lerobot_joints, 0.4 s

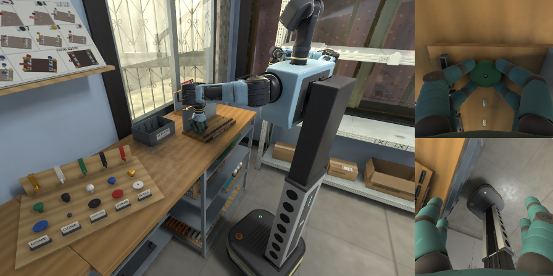R joints 124 84 -113 132 -80 96 1, 347 -302 271, 0 0 -100, -68 -73 0, 112, tips 19 -66 131, 19 66 131, -19 66 131, -19 -66 131. L joints 80 29 -106 77 -94 68 62, 523 147 45, 0 0 -100, 98 20 0, 26, tips 19 23 130, 19 -20 131, -19 -17 131, -19 23 130. Torso joints 827. Base. Camera -354 846 676, 64 -56 -52, -66 -75 0
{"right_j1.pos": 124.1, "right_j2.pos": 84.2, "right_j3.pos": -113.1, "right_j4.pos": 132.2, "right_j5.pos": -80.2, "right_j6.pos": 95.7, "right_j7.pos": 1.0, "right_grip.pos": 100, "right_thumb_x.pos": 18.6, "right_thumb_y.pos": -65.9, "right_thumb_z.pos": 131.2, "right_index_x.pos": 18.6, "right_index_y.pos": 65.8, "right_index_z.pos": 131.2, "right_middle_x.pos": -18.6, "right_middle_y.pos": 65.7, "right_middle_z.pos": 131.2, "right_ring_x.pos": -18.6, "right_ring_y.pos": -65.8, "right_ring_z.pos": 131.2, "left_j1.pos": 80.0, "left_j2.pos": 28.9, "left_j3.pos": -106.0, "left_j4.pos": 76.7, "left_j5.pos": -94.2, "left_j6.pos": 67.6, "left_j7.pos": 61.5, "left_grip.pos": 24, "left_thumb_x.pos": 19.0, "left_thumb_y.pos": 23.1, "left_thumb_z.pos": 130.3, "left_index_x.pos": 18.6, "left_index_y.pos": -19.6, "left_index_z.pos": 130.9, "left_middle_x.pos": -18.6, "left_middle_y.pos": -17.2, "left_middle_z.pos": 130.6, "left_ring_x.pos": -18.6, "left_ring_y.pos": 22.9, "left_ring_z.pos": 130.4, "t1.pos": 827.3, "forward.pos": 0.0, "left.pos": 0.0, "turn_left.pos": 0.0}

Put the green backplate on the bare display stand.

{"right_j1.pos": 124.1, "right_j2.pos": 84.2, "right_j3.pos": -113.1, "right_j4.pos": 132.3, "right_j5.pos": -80.2, "right_j6.pos": 95.7, "right_j7.pos": 1.0, "right_grip.pos": 100, "right_thumb_x.pos": 18.6, "right_thumb_y.pos": -65.8, "right_thumb_z.pos": 131.2, "right_index_x.pos": 18.6, "right_index_y.pos": 65.7, "right_index_z.pos": 131.2, "right_middle_x.pos": -18.6, "right_middle_y.pos": 65.7, "right_middle_z.pos": 131.2, "right_ring_x.pos": -18.6, "right_ring_y.pos": -65.7, "right_ring_z.pos": 131.2, "left_j1.pos": 79.6, "left_j2.pos": 28.3, "left_j3.pos": -106.3, "left_j4.pos": 76.1, "left_j5.pos": -94.6, "left_j6.pos": 67.4, "left_j7.pos": 61.8, "left_grip.pos": 10, "left_thumb_x.pos": 18.9, "left_thumb_y.pos": 15.5, "left_thumb_z.pos": 128.0, "left_index_x.pos": 20.6, "left_index_y.pos": -5.6, "left_index_z.pos": 125.9, "left_middle_x.pos": -16.6, "left_middle_y.pos": -7.2, "left_middle_z.pos": 127.4, "left_ring_x.pos": -16.6, "left_ring_y.pos": 11.9, "left_ring_z.pos": 127.4, "t1.pos": 827.4, "forward.pos": 0.0, "left.pos": 0.0, "turn_left.pos": 0.0}
